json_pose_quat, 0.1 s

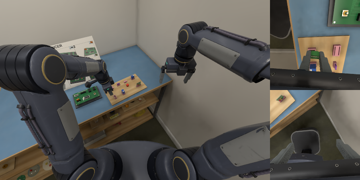R 403 -191 251, 0 0 -100, 0 -100 0, 110. L 463 156 75, 5 -10 -99, 91 41 1, 21. Camera 46 -1 651, 60 0 -80, -1 -100 0
{"right": {"position": [0.403, -0.191, 0.251], "rotation": [0.001, -1.000, 0.000, 0.001], "gripper": 0.110}, "left": {"position": [0.463, 0.156, 0.075], "rotation": [0.050, 0.542, 0.839, -0.028], "gripper": 0.021}}

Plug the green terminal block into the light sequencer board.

{"right": {"position": [0.403, -0.190, 0.251]}, "left": {"position": [0.463, 0.201, 0.082], "rotation": [0.039, 0.648, 0.760, -0.028], "gripper": 0.000}}
